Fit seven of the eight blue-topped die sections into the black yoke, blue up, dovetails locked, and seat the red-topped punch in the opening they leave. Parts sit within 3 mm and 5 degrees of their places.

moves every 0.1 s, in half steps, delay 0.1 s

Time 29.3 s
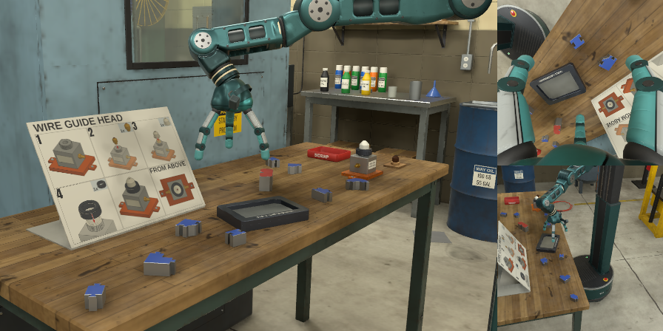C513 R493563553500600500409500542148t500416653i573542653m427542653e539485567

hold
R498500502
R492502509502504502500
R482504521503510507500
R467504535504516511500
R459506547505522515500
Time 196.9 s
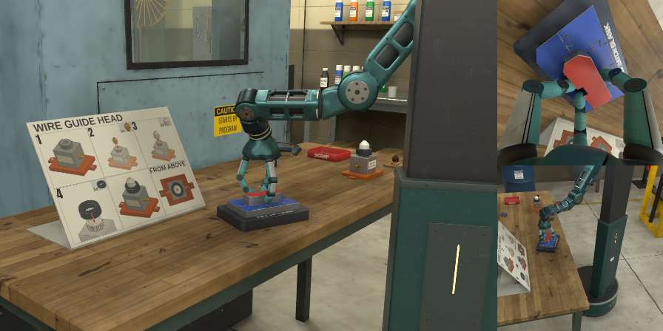C513 R511600592498599489448489415032t500485646i536521654m486508646e566529567

hold
R500500500500500500500t500513492i451472470m519489486
R500502500t500503498i460477479m510494494
Rt500483505i485491494m489506504
Rt500468506i504502498m474515506
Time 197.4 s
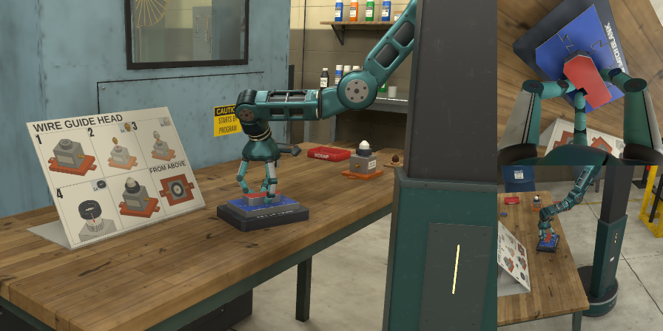C513 R511601592498599489448489415033t500484646i536521654m486508646e565529567

Rt500466506i507504498m470517506
Rt500469503i508505498m475514503
Rt500476502i506503499m490506501
Rt500481501i502501500m498501500
R508504499t500500502i496498501m504498500
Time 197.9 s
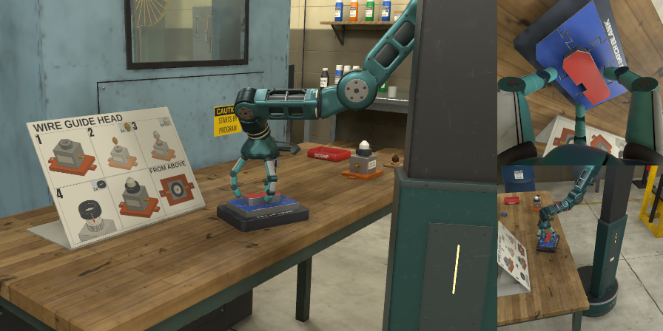C513 R509599592497599490448490415085t500449651i544525652m456525653e565528567

R508490499t500504501
R502462500t500511500m504497500
R491426503t500501500i499500500m501500500
R481406507t500509498i487493497m513492497
R465404514t500502500i498499500m502499500
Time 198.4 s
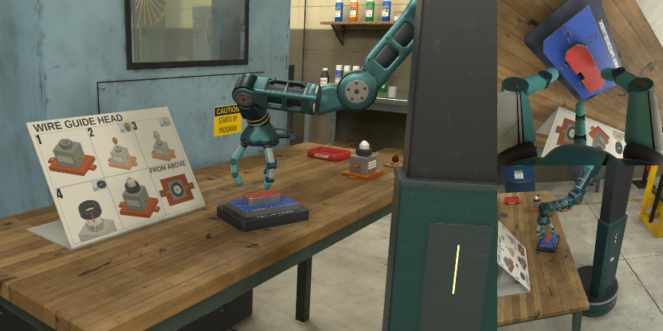C513 R509589592497599489448489415076t500452653i540523653m460523653e566529567

R461422515t500508499i491495498m509495498
R470450511t500501501i504502501m496502501
R482474507
R491488504
Rt500499500
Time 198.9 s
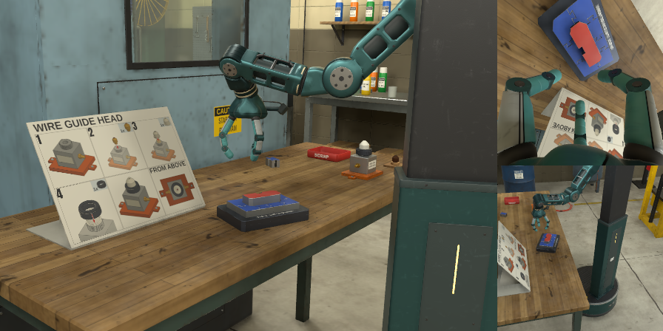C513 R501574595498599489448489415067t500458653i536521652m464521652e557522570

R500498500
hold
hold
hold
hold
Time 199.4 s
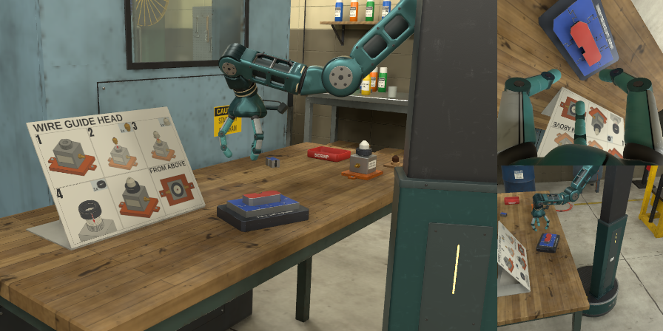C513 R501573595498599489448489415069t500457652i537521652m463521652e557521570

hold
R502502498
hold
R500500500
hold
hold
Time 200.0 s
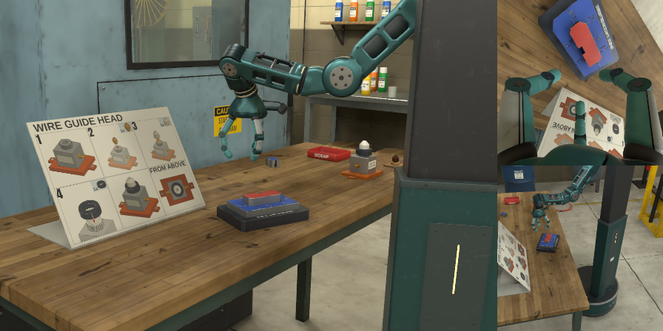C513 R501574595498599489448489415069t500457652i537521652m463521652e557522570

hold
hold
hold
R500500500
hold
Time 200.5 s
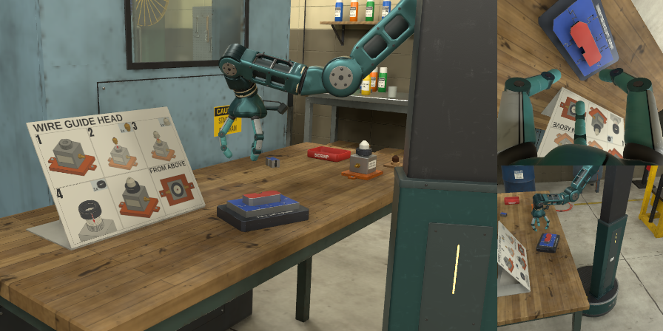C513 R501574595498599489448489415069t500457652i537521652m463521652e557522570

done
